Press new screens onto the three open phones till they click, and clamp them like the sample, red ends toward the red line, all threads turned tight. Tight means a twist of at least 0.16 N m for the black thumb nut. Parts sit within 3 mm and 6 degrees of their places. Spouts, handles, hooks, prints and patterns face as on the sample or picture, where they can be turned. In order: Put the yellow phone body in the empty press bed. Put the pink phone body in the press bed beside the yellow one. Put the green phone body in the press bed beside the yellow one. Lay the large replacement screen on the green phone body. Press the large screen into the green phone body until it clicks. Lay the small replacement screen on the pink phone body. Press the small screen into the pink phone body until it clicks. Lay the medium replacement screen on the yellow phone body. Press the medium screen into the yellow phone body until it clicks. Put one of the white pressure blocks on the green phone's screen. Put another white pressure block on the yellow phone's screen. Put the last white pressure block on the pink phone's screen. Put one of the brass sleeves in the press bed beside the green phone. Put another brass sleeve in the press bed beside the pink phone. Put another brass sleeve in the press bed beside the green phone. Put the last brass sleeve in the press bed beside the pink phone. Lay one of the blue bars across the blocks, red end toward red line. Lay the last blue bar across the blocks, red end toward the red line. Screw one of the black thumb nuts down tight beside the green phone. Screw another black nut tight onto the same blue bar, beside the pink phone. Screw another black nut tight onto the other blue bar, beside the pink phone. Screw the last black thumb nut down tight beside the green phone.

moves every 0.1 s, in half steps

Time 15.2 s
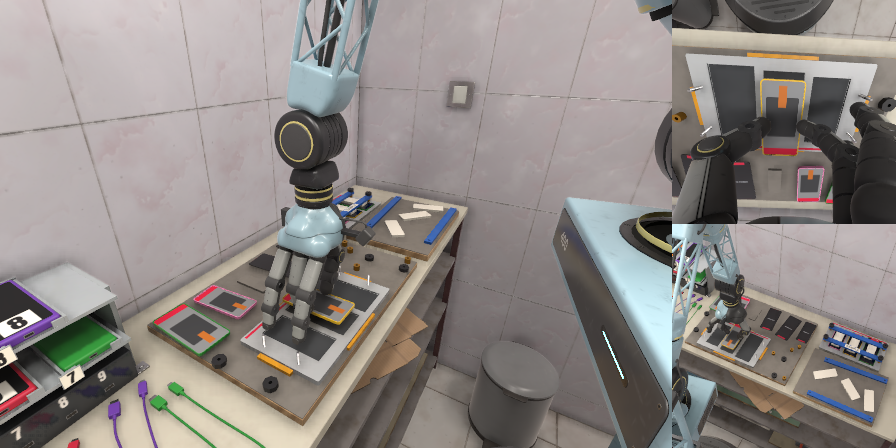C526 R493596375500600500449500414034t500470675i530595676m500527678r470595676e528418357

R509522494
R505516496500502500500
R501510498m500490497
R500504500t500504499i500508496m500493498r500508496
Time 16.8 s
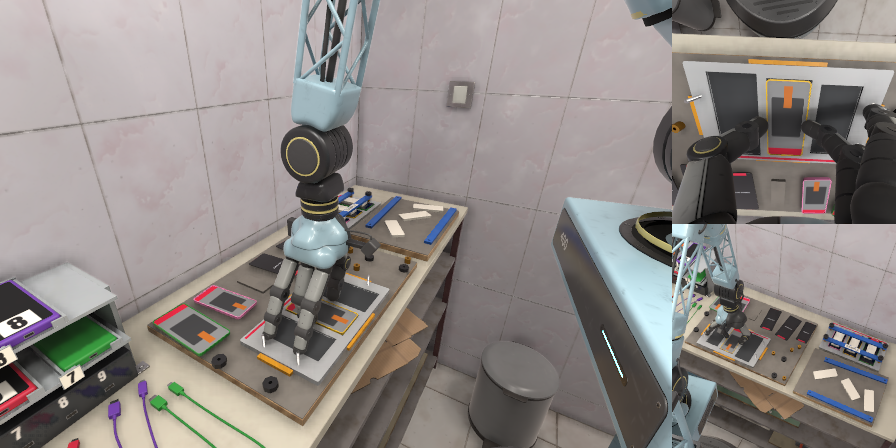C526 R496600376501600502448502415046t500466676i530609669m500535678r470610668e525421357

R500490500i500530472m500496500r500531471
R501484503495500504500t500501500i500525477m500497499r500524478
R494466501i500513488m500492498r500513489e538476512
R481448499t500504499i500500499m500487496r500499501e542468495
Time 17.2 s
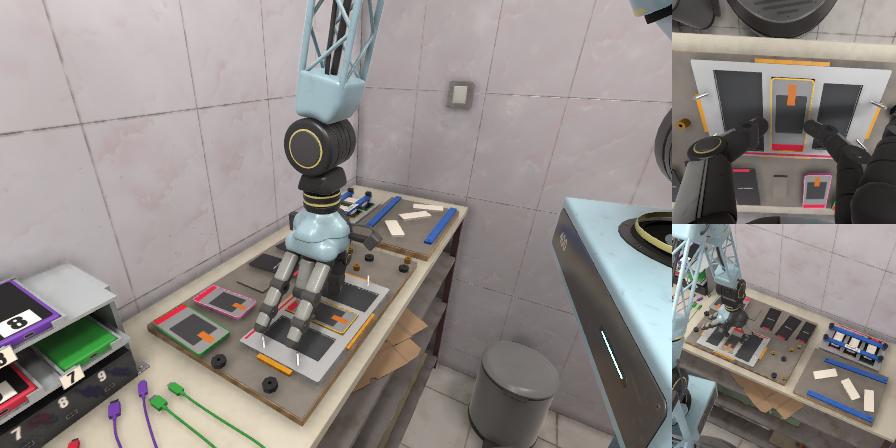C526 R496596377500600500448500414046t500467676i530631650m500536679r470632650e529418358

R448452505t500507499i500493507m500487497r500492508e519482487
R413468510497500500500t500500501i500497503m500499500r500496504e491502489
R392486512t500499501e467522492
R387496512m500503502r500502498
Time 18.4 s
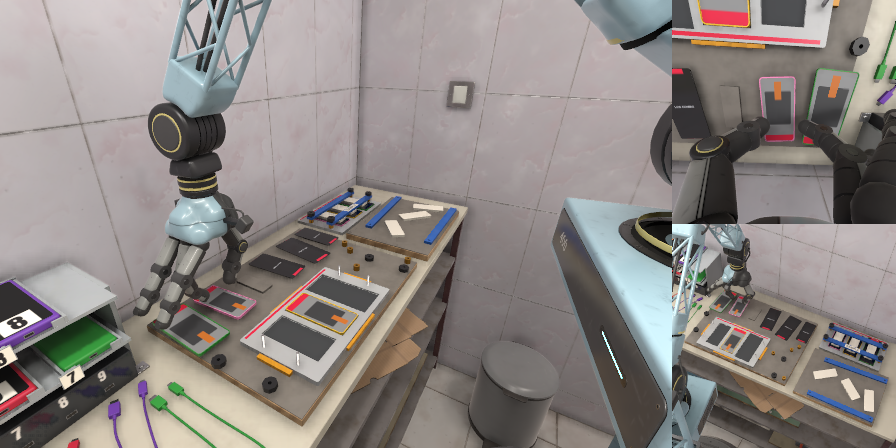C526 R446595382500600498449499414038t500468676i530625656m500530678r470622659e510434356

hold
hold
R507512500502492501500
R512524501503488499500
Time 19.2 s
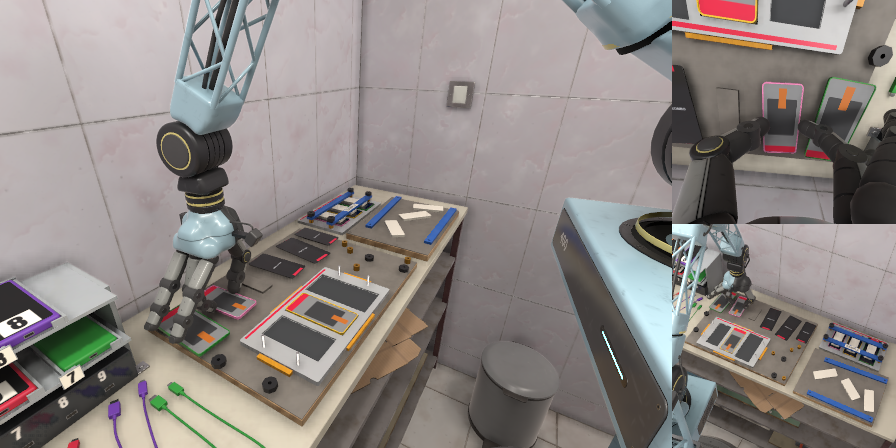C526 R448600382500600500455500411038t500468676i530625656m500530678r470622659e509436357

hold
Rt500504500m500496500r500502498
Rt500505500m500495500
Rt500505500m500495500
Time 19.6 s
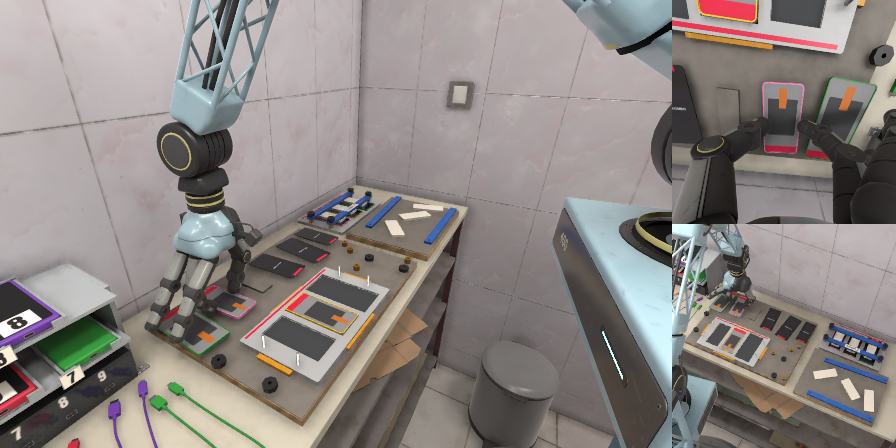C526 R448600382500600500455500411034t500470676i530625656m500528678r470622660e508436357

Rt500505500m500494500
Rt500505500m500494500
Rt500501500m500494500
Rt500502499i500500501m500496499
Rt500505498i500497503m500492497r500501499
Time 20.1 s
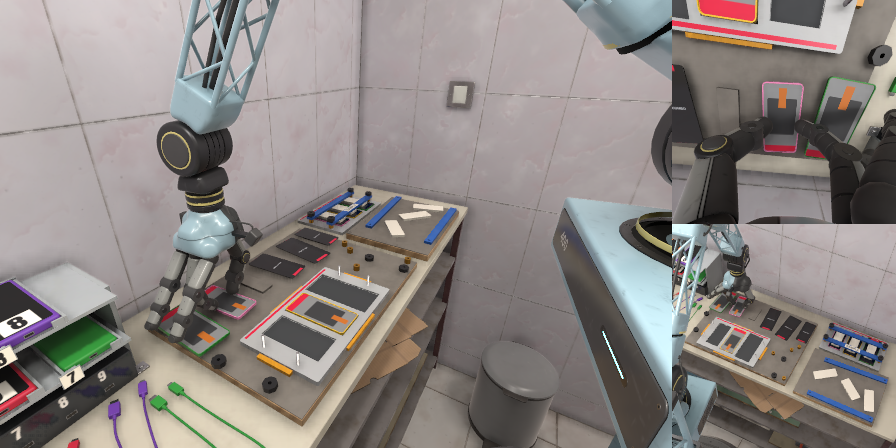C526 R447600382500600500455500411029t500472676i530625656m500525679r470621660e509436357

Rt500508497i500493506m500488495r500497503
Rt500509497i500493506m500487495r500493506
R500502500i500492506r500491507
Ri500492506r500492506
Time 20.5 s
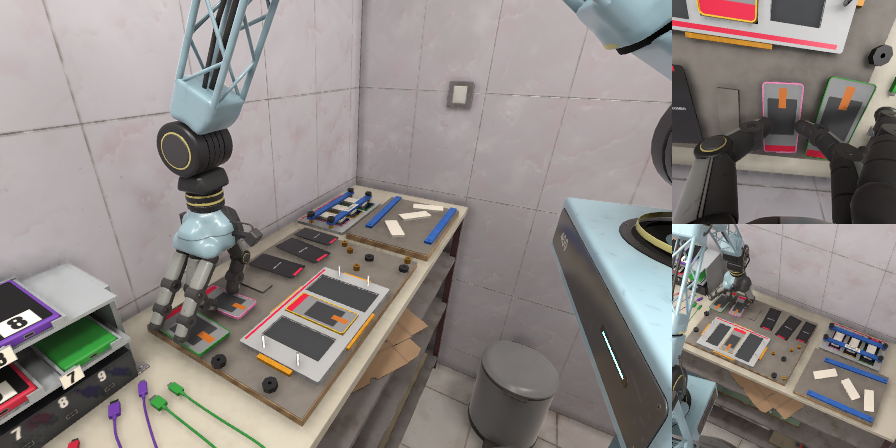C526 R448600382500600500455500411029t500472676i530618662m500525678r470616665e509436357

Ri500492506m500487496r500493505
Ri500492505
Ri500492505r500496503
R500492500i500492505r500497502e503494492
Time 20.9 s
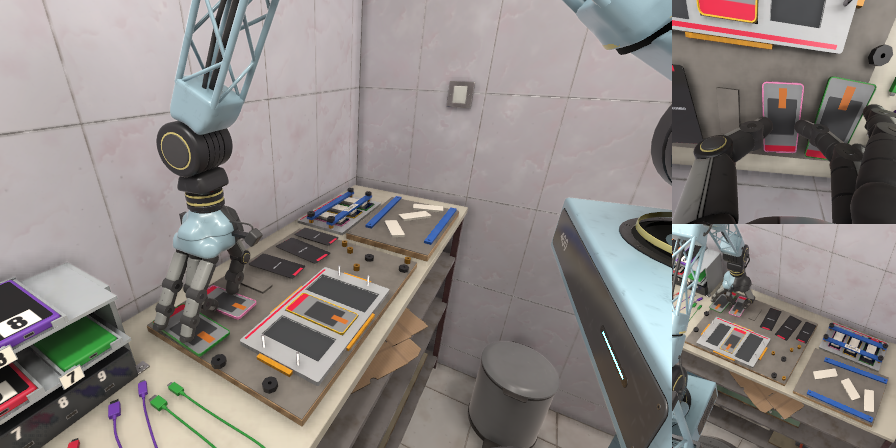C526 R448600382500600500455500411029t500472676i530607670m500525678r470609670e509436357

R501472498i500492505e511482488
R513450492i500492505r500499500e529464483
R533436481500502500500e546446476
R557444467500504500500i500496502r500499501e552442470
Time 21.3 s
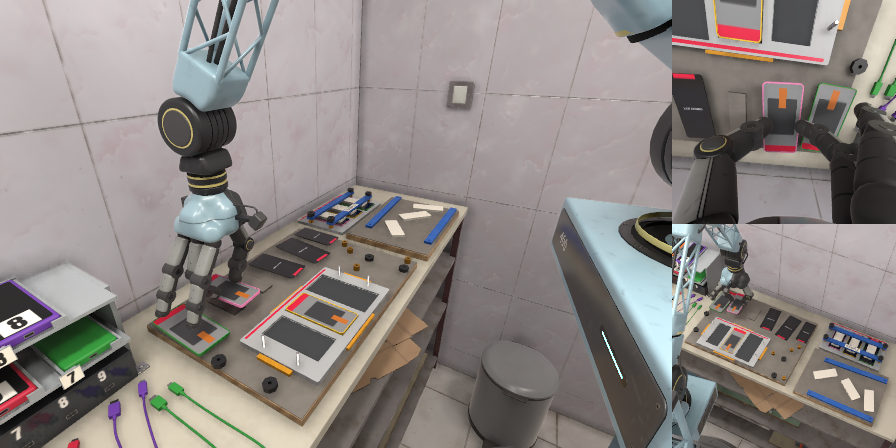C526 R452590379499600500454500411029t500472676i530599675m500525678r470606671e514429354

R578466454500506500500r500495503e549446468
R591488446500506500500
R592498445500506500500i500498500r500501499
R590504443499506497500
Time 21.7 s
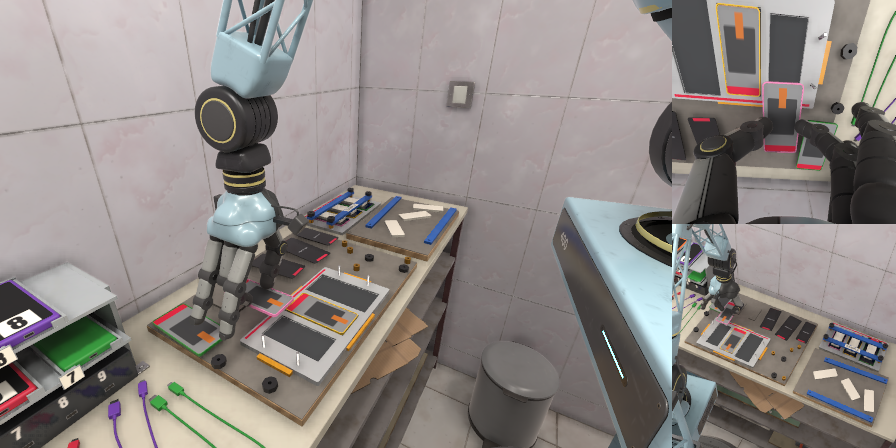C526 R470588369498600501451500413029t500472676i530596676m500525678r470599676e524419348

R587512448499506497500i500498501
R570524459
R545536473
R521534488
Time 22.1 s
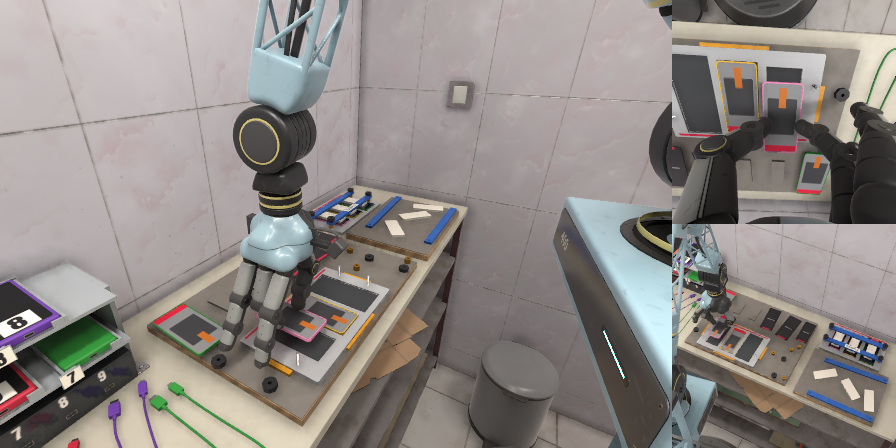C526 R482593361499600501449500414029t500472676i530595676m500525678r470603673e526417345

R507520497
hold
hold
hold
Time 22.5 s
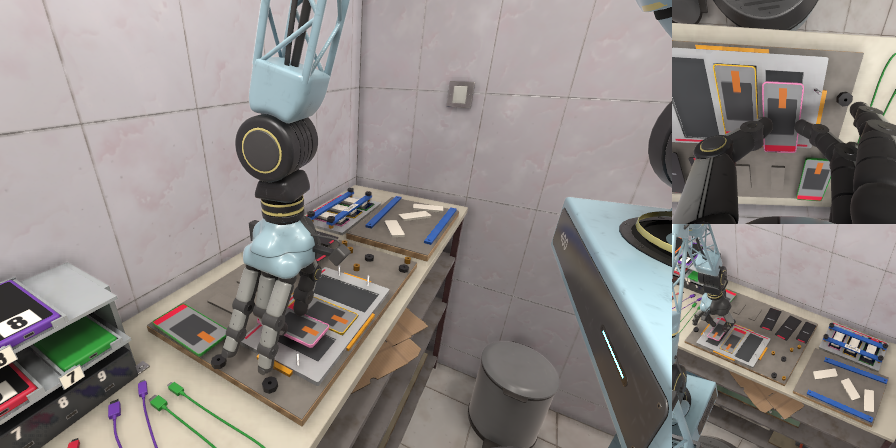C526 R483595361500600500449500414029t500472676i530595677m500525678r470603673e524418346

R508508496
R515516489
R514520490
R509518494500502500500
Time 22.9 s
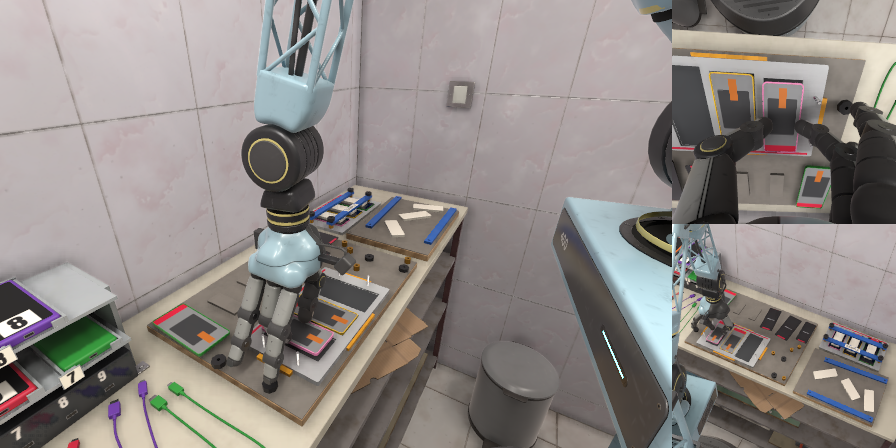C526 R485598359500600500449500414029t500472676i530595677m500525678r470603673e522420346

R504514498
R501510498r500506496
R500506500t500506498i500507496m500491497r500510494
Rt500500499i500520488m500499499r500516488
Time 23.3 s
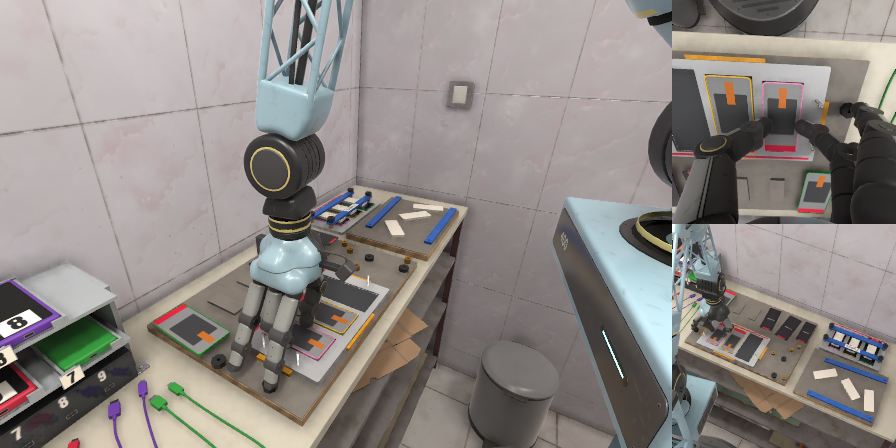C526 R485600359500600500448500414029t500472676i530598675m500525678r470608671e520421346

Rt500496500i500520488m500504500r500513491
Ri500516490m500505500r500514488
Rt500496500i500514490m500506500r500509492
Ri500511492m500503500
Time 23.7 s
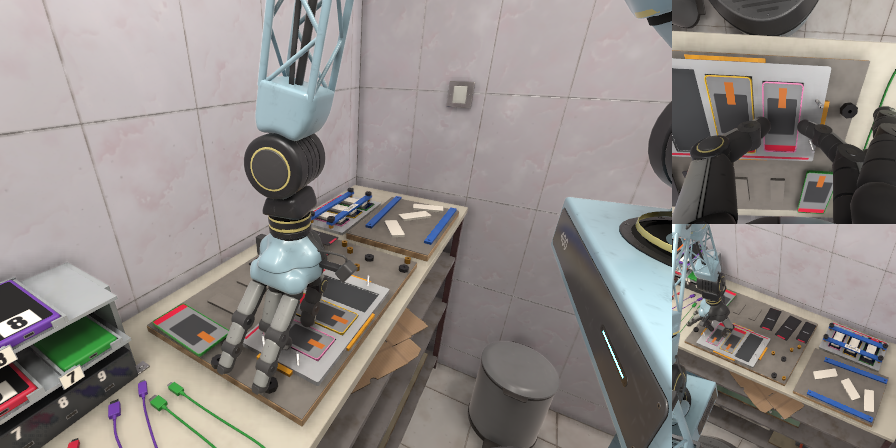C526 R485600359500600500448500414037t500469676i530620661m500530678r470622659e520421346

Rm500501500
hold
hold
R496472499t500496500m500503500
R492448502500502500500m500504500
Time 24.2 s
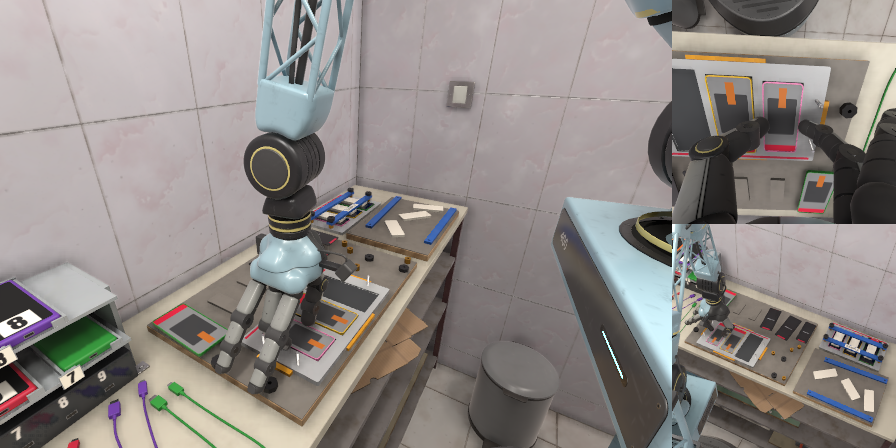C526 R485598359500600500448500414039t500468676i530624658m500530678r470624657e522420346

R486450503500516500500
R483472503500532500500
R476486503500554500500e494498467
R469486503500572500500e486504456
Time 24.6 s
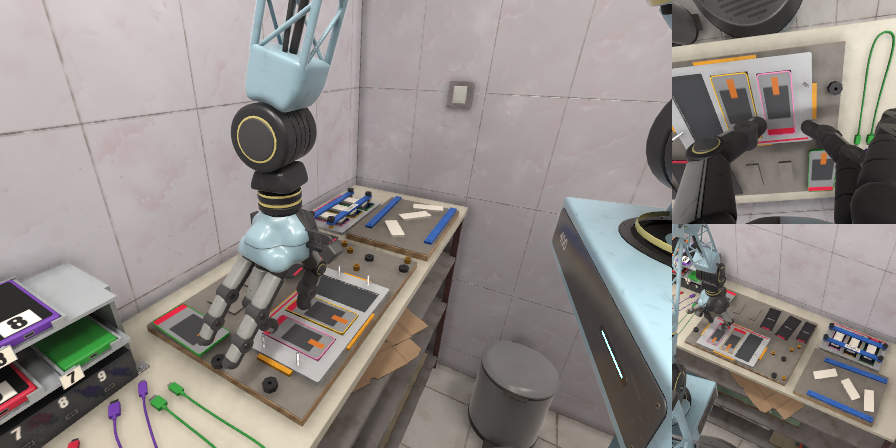C526 R482591360499600500431500428046t500464676i530624658m500534678r470624657e526416341

R459488506500588500500
R454494507501600498500
R451496507501606498500
R448498505500608500500
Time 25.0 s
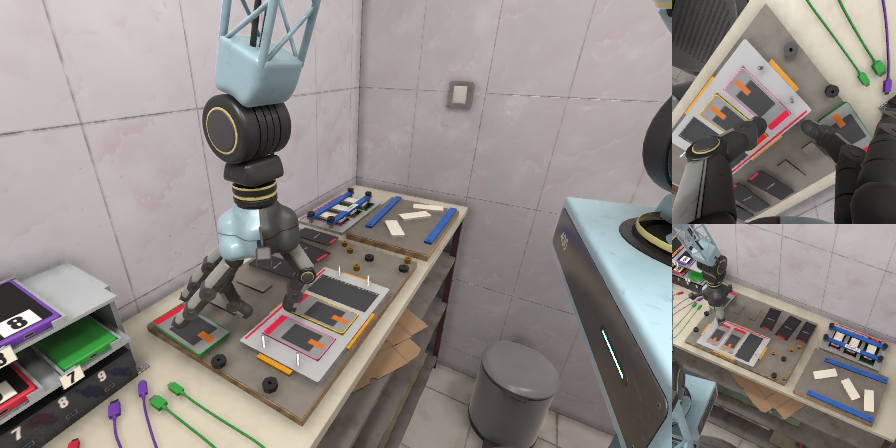C526 R473589361500600500401500488047t500464676i530624658m500534678r470624657e520419331

R449500506502606501500
R451500507502604501500e463532438
R452500506502602501500
R451500507500602500500
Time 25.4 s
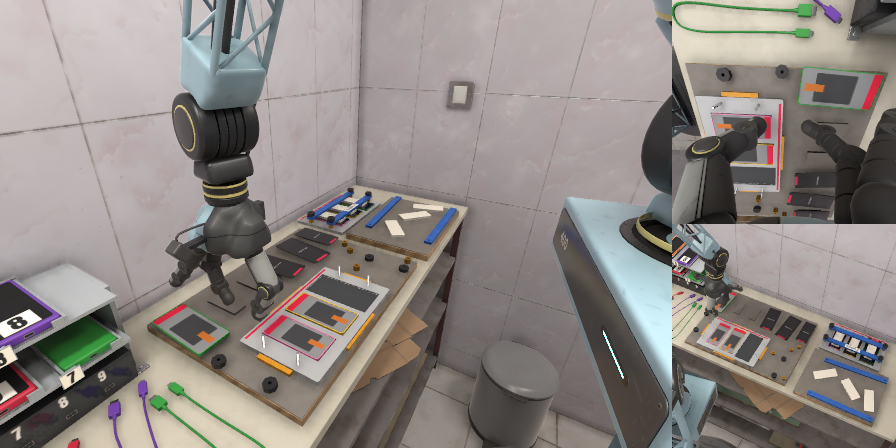C526 R462589362500600500420500560047t500464676i530624658m500534678r470624657e513425319

R451500507500602500500
R452500506502600501500
R454500507503596499500e468546441
R455502508502594501500e467550446
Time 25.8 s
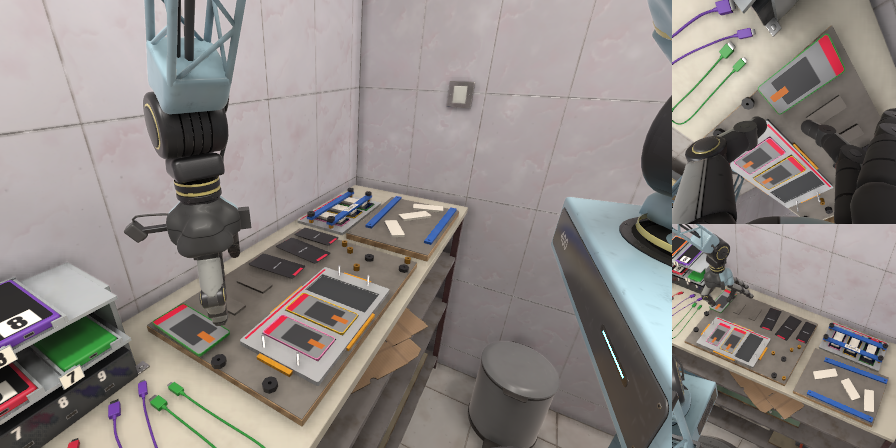C526 R453589364501600500479500598047t500464676i530624658m500534678r470624657e506434308

R457504506500590500500
R462504505500586500500
R467504506502574501500
R472504505502558501500
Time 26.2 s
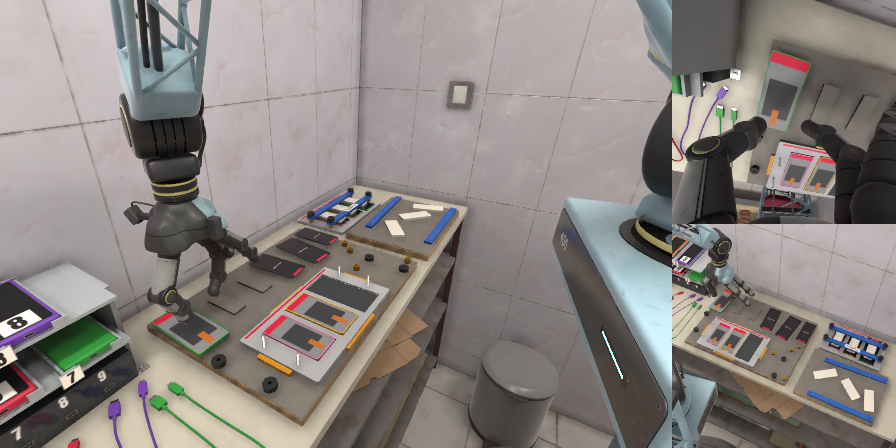C526 R444590365501600500539500592047t500464676i530624658m500534678r470624657e500444299

R478510504500540500500
R475524505500520500500
R479530502e478532497
R486520503
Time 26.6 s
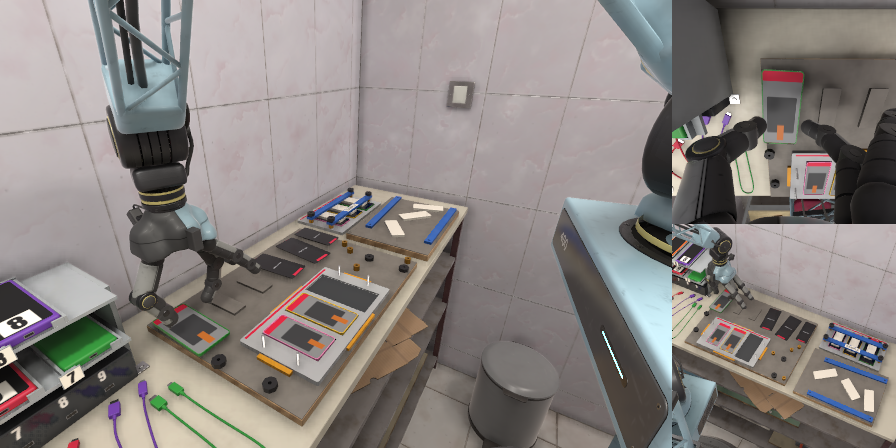C526 R439594365501600500555500583047t500464676i530624658m500534678r470624657e496450298

R497506501
hold
hold
R500512500
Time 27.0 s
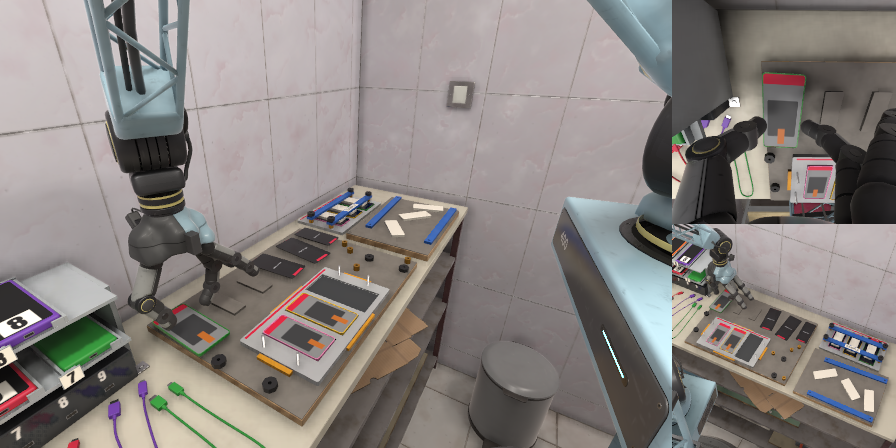C526 R439594366501600500555500584047t500464676i530624658m500534678r470624657e495451298

R502524501
R502530501500502500500
R503526499
R500514500
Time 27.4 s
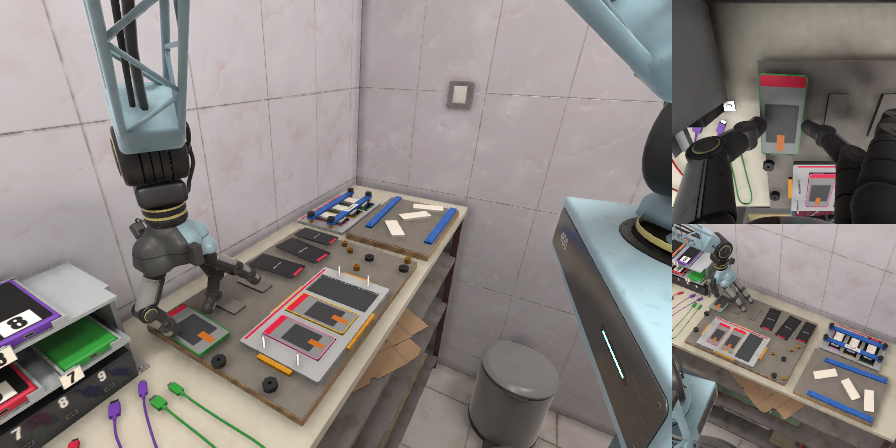C526 R439600366501600500556500583047t500464676i530624658m500534678r470624657e493454299

R500504500
hold
Rt500501500m500498500
Rt500505500m500494500
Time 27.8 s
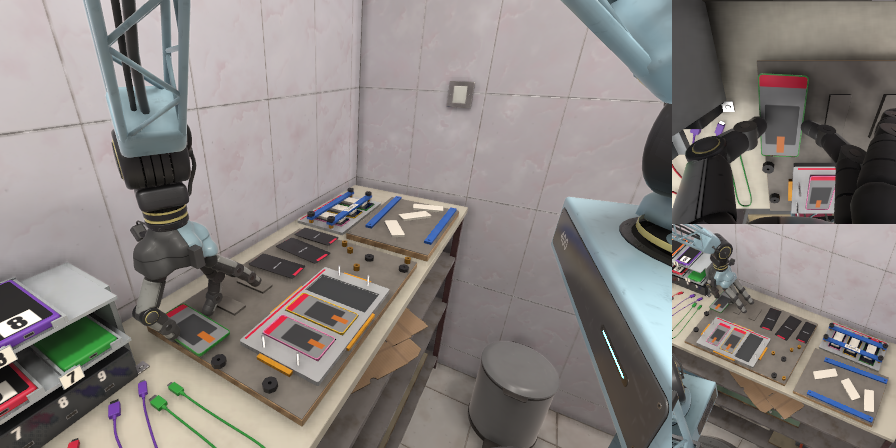C526 R439600366500600500556500583046t500464676i530624658m500533678r470624657e493454299

Rt500508500m500495500
Rt500505500m500495500
Rt500505500m500495500
Rt500502499m500496499
Rt500505499i500498501m500492498r500497503
R500502500t500508498i500494505m500487496r500494505
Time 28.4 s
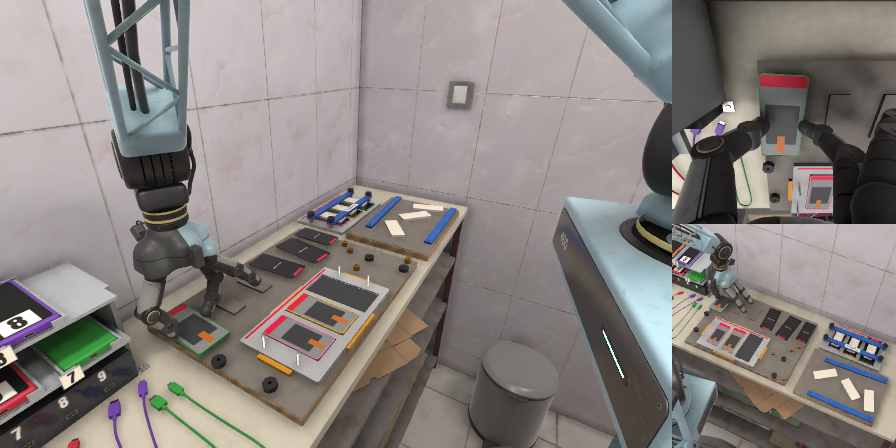C526 R439600366501600500556500583038t500468676i530623658m500530679r470624657e493454299

Ri500491508r500493506
Ri500492506r500492506
Ri500494504r500492506
Ri500495504r500492506
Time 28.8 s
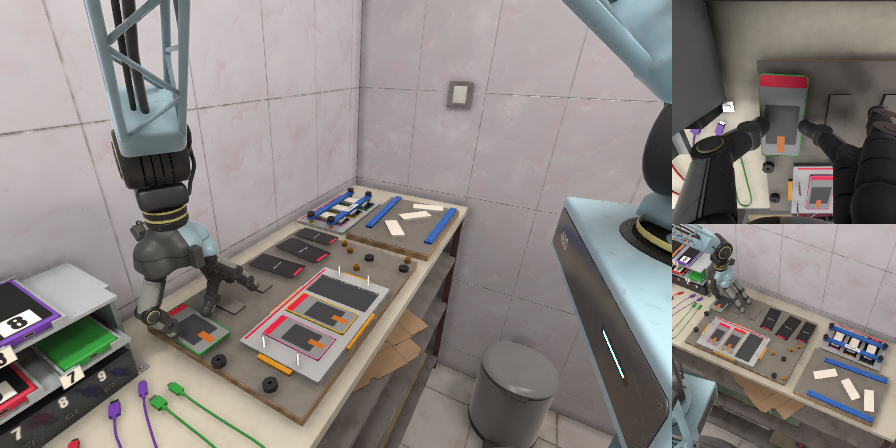C526 R439600366501600500556500583038t500468676i530612667m500530679r470615664e493454299

Ri500493504r500492505
R500498500i500493504r500492505
R500482500i500495503r500492505
R503460502i500495503r500492505
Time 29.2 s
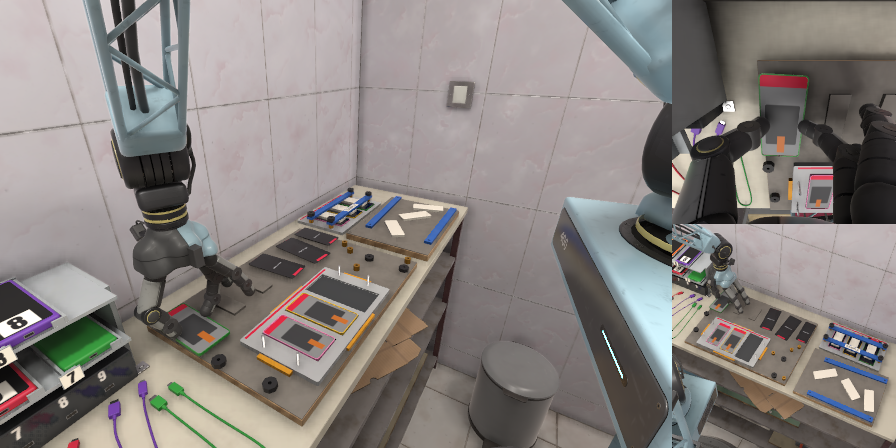C526 R439599366501600500556500583038t500468676i530604672m500530679r470606670e493453299

R523440509i500495503r500492504
R548436519500498500500i500496502r500492504
R574454527e538446509
R591476534500498500500i500499500r500496502e532454517
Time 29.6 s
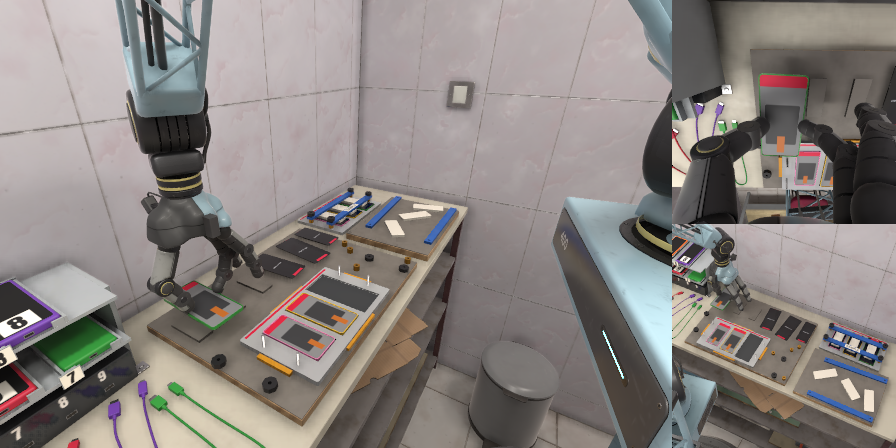C526 R448588369500600500555500584038t500468676i530600674m500530679r470597675e500443299

R600494535i500498501e528460527
R601498536500498500500e525460534
R601500536i500497501
R599498537501498498500
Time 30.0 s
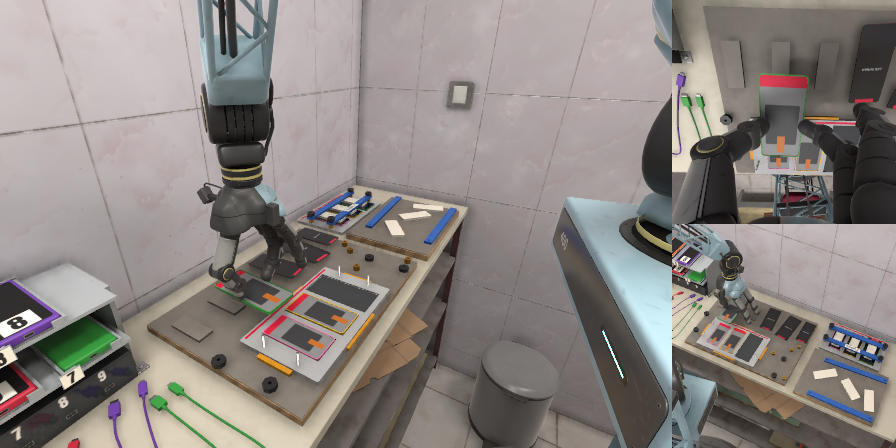C526 R468587376499600500554501584038t500468676i530598675m500530679r470595676e506434306

R601500536499498497500
R601498536i500498501
R600498535500498500500
R597500536e523474548
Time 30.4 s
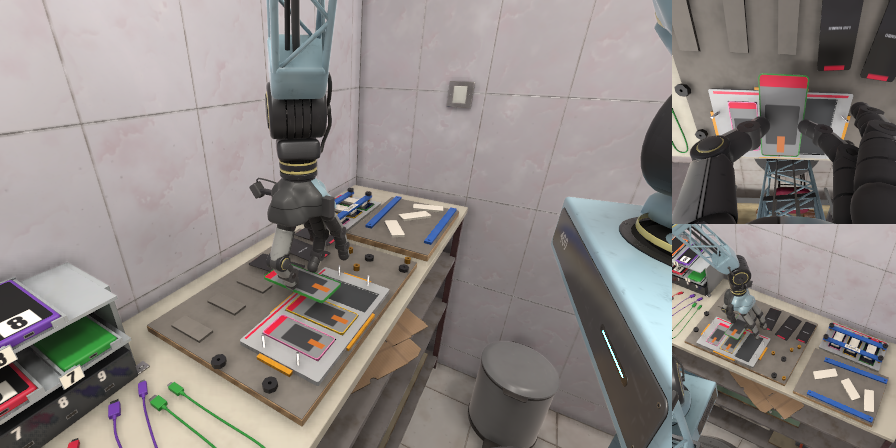C526 R489587384499600500553500585038t500468676i530595676m500530679r470595676e512427317

R595510535501498498500
R586520531499498497500
R560530522
R534536514
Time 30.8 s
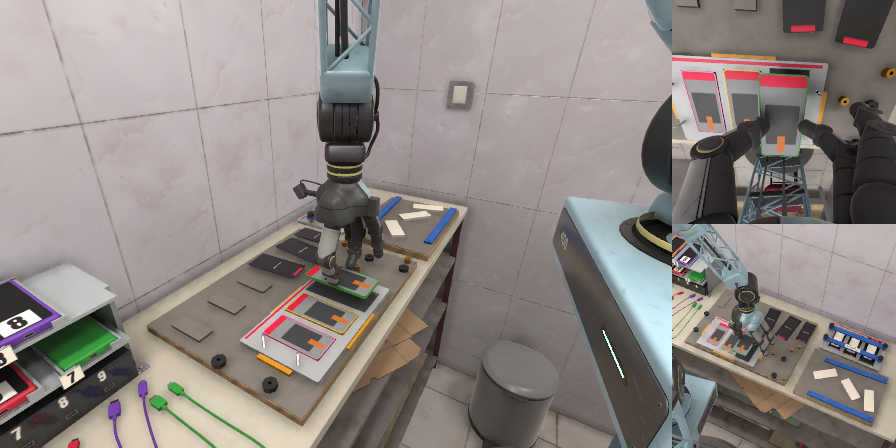C526 R506591390500600500551500586038t500468676i530595677m500530679r470595676e514424328

R512526504
hold
hold
hold
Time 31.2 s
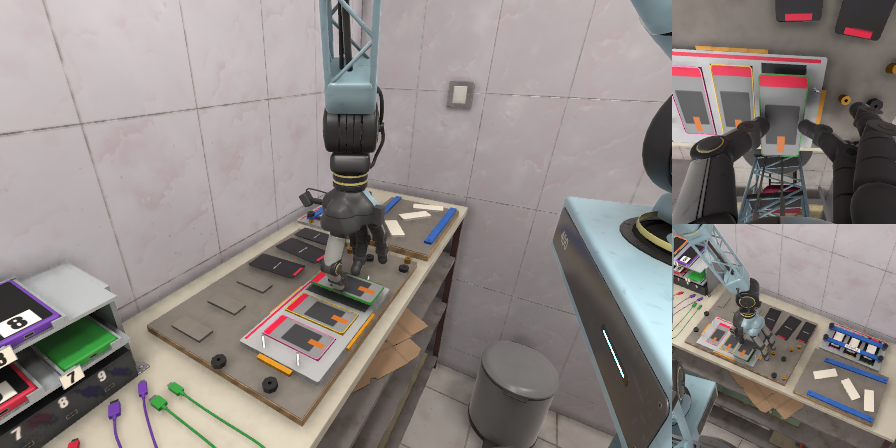C526 R508594390500600500551500586038t500468676i530595677m500530679r470595676e512426331

hold
R492510504
R485518507
R484522509
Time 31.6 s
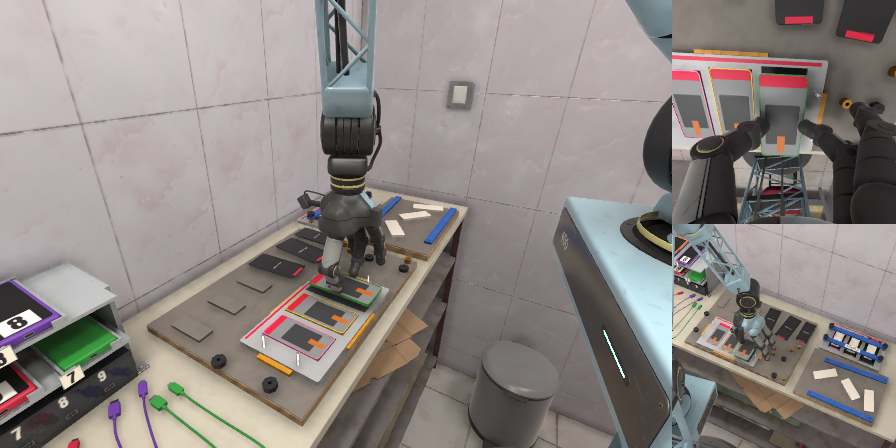C526 R506596391500600500552500586038t500468676i530595677m500530679r470595676e510428332

R492520504
R499514502
R499510502
R500504500t500505498i500508496m500491497r500507496
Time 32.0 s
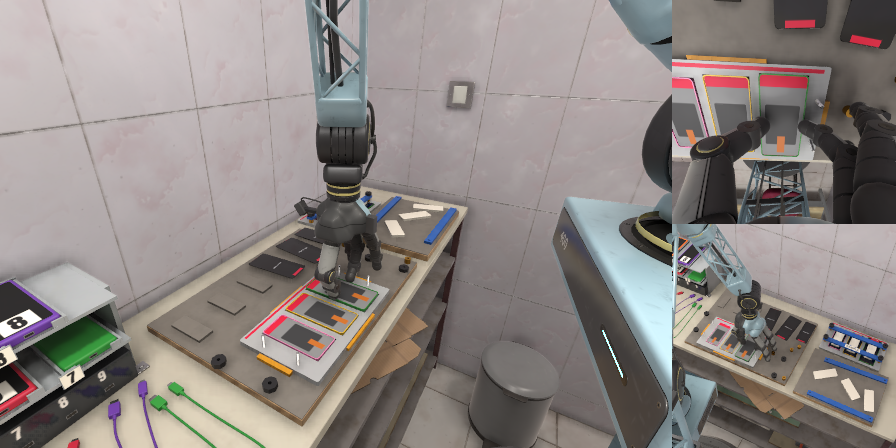C526 R505600392500600500552500586038t500468676i530595677m500530679r470595676e508430334

Rt500500499i500520488m500498499r500517491
Rt500496500i500521487m500503500r500523487
Rt500495500i500516490m500504500r500520487
Ri500513490m500505500r500514489
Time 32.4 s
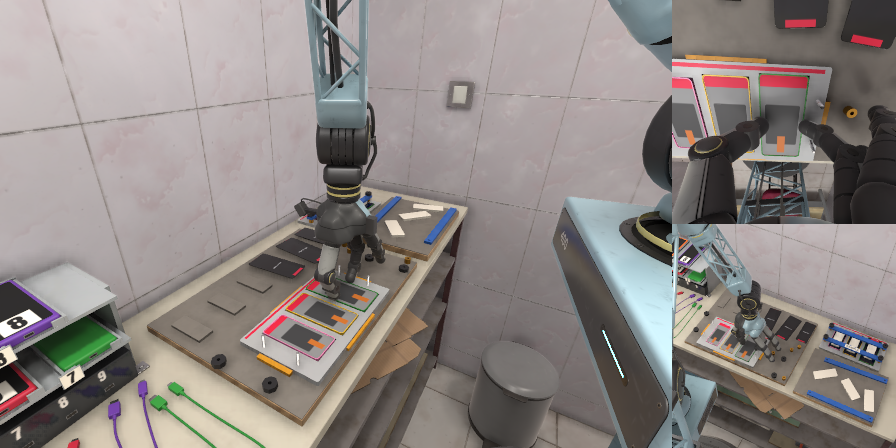C526 R505600392500600500551500586040t500467676i530612666m500530678r470613666e508430335

Ri500510492m500503500r500509492
R500500500t500499500
Rr500503498
hold
hold
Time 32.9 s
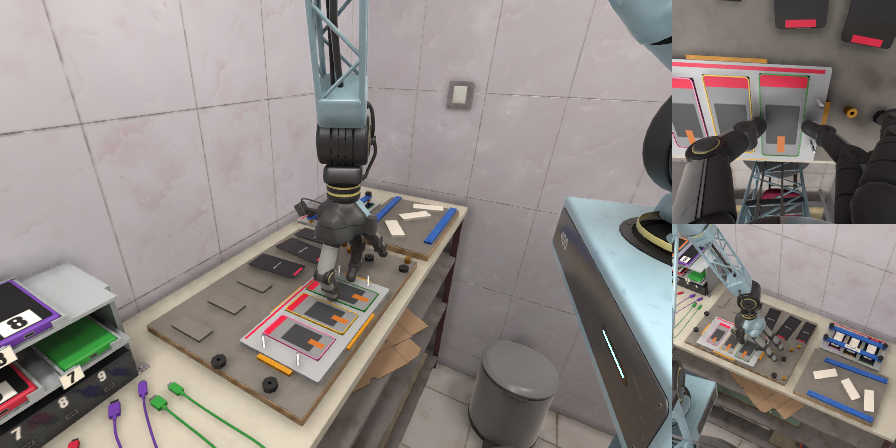C526 R505600392500600500552500586047t500464676i530624657m500534678r470625656e508430335

R498474503t500502500m500497500r500499501
R494450513t500505499i500497503m500492498r500497503
R477442540500502500500t500501500i500501500m500498500r500499500e511488474
R461456573500506500500e489512495
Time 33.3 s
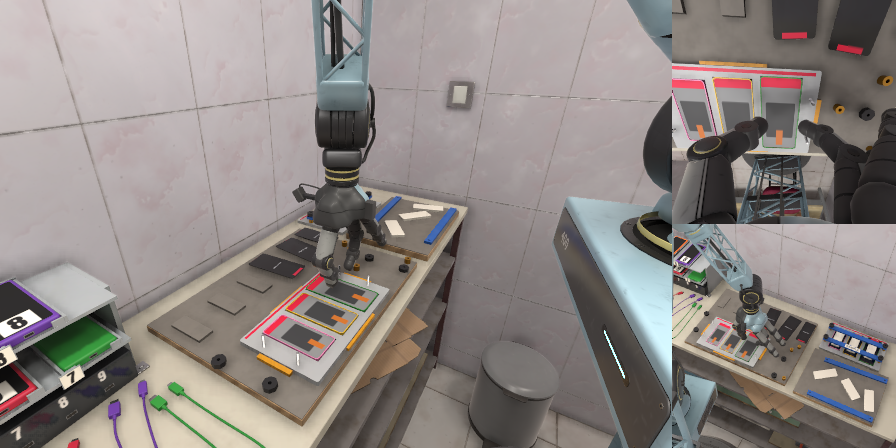C526 R503592395500600500552500585040t500466675i530623658m500529677r470624658e511427331

R448478596500508500500m500503501r500501499e467534519
R445492603500508500500r500505496
R444500605500506500500r500505496
R443502604502506501500
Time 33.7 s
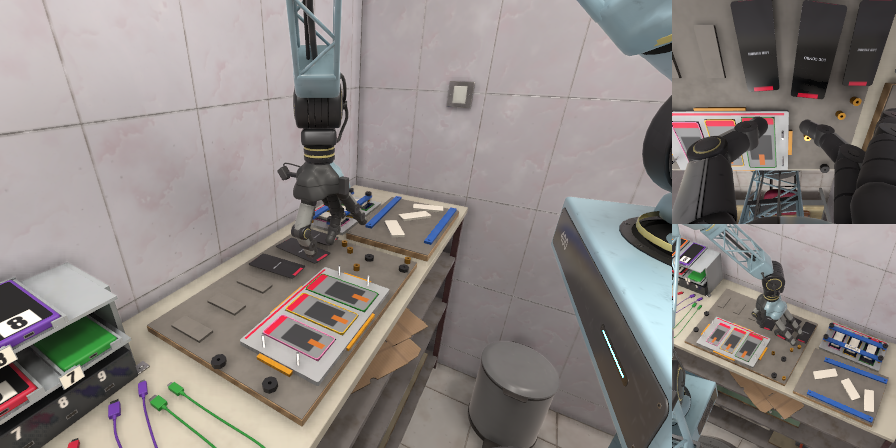C526 R492589415500600499556500583043t500466676i530623658m500532678r470624658e504436337

R445506600502508501500
R448514593502508501500
R462528569e470554543
R480538540
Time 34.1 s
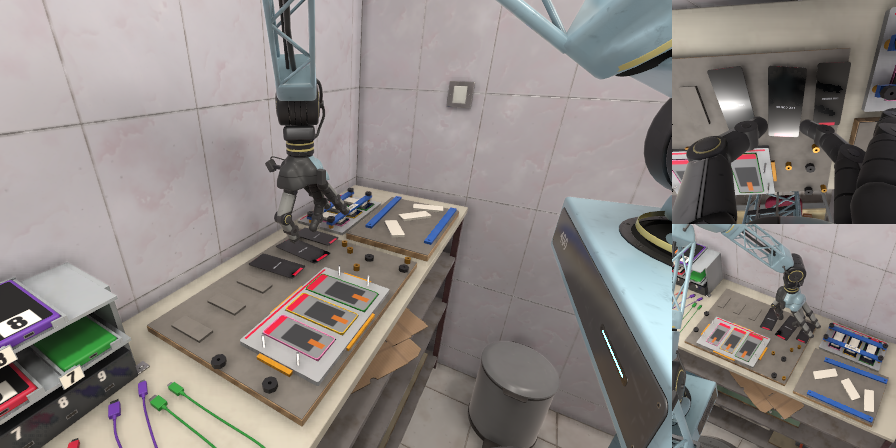C526 R482592434501600500560500580043t500466676i530623658m500532678r470623658e496447347

R493528514
hold
hold
hold
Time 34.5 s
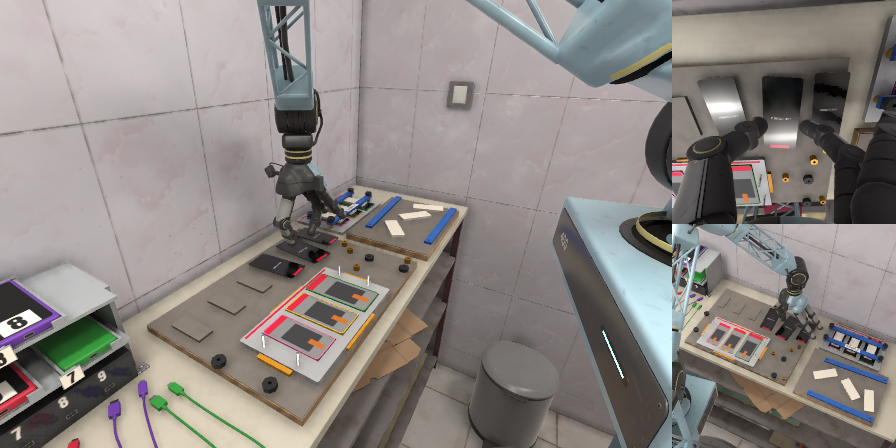C526 R481595436500600500560500580043t500465676i530623658m500532678r470623658e495450350

R501514498
R505526496
R505530496
R502524497
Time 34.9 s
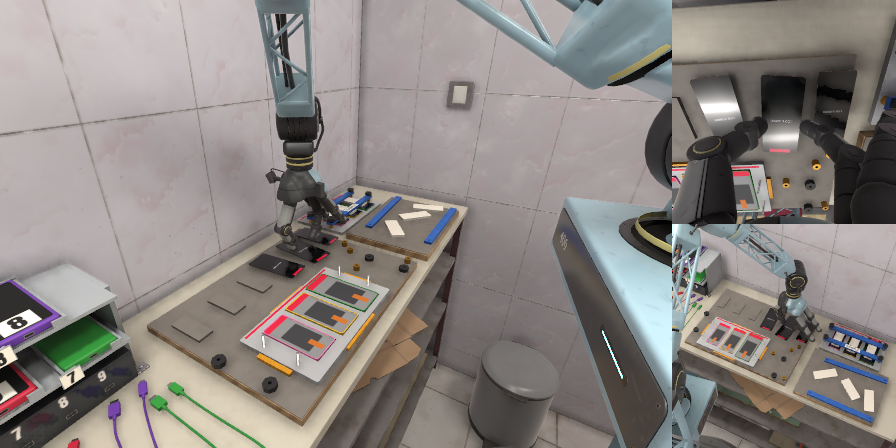C526 R482600435500600500560500580043t500465676i530623658m500532678r470623658e494452351

R501516498
hold
hold
R500500500t500502500m500498500
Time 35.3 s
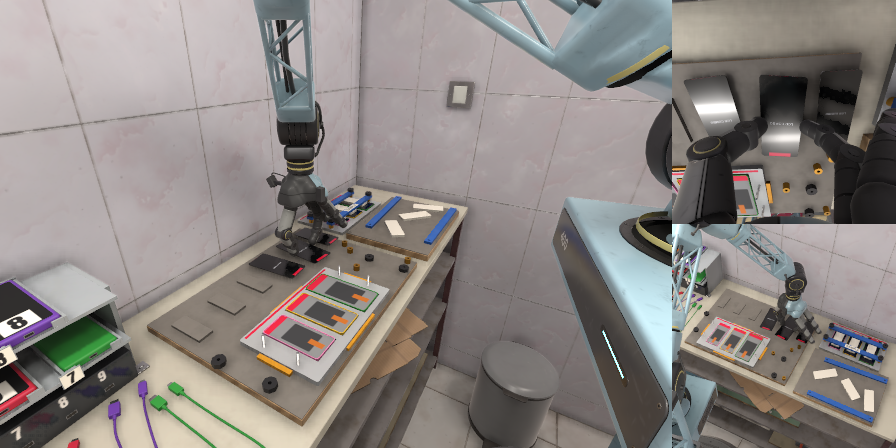C526 R482601435500600500560500580043t500465676i530623658m500532678r470623658e494453352

Rt500505500m500495500
Rt500508500
Rt500505500m500494500
Rt500505500m500494500
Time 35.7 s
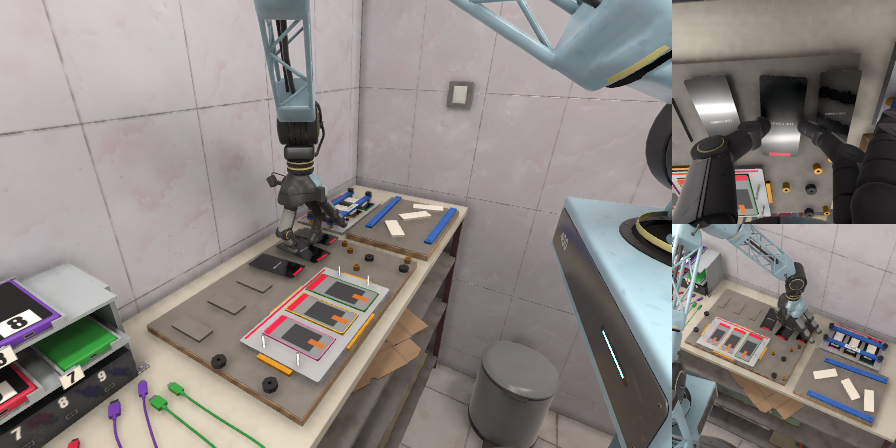C526 R482601435500600500560500580036t500470676i530623658m500529678r470623658e494453352

Rt500499500
Rt500502500m500497499
Rt500505498i500499500m500493497r500499500
Rt500508498i500495504m500489496r500495504
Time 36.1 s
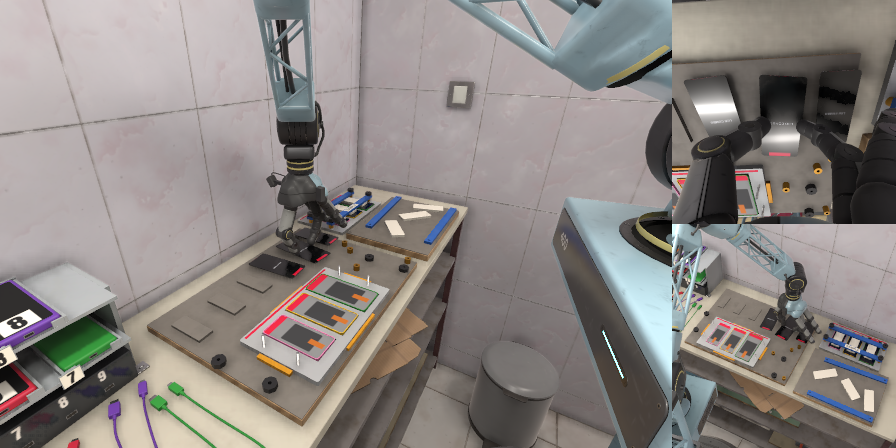C526 R482601435500600500560500580034t500470676i530621660m500527678r470621660e494453352

Rt500509497i500492507m500487496r500492507
Ri500492506r500492506
Ri500494504r500494504
Ri500495503r500495503
Ri500494504r500494504
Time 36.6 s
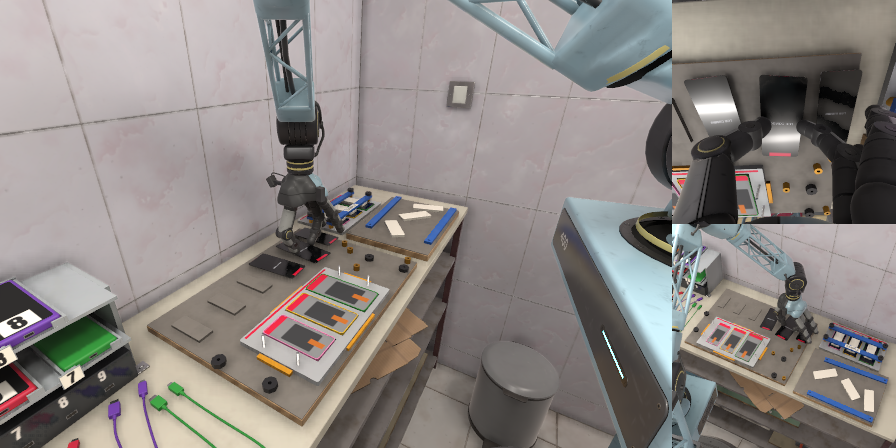C526 R482601435500600500560500580034t500470676i530610669m500528678r470610669e494453352

Ri500492505r500492505
R500498500
R500480500
R501460498500498500500
